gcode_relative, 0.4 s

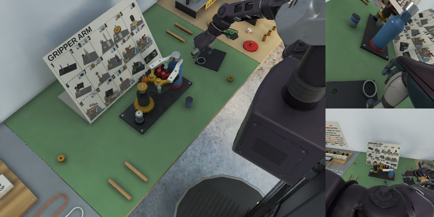R 442 -390 40, 0 0 -100, 49 87 0, 35, tips 13 5 99, 13 69 92, 5 36 63, -8 33 56, -18 33 50. Base. Camera 71 415 1022, 31 -43 -85, -82 -58 0

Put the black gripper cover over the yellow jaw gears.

G91 G1 X0.0 Y0.0 Z0.0 A0.0 B0.0 C0.0 S29.9
M100 (thumb) 0.0 5.9 -5.6
